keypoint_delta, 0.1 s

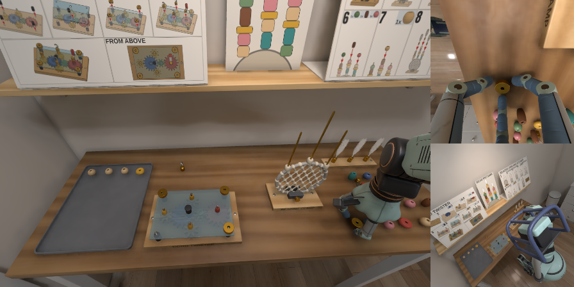R 391 501 235, 11 99 1, 45 -6 89, 39, tips 0 -28 147, 24 14 146, -24 14 147. Base. Head -3 42. Camera 518, 0 67 74, 100 0 0

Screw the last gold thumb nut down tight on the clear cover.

R500500500503499506497500494t500505500i496498500m505497500 B500500500
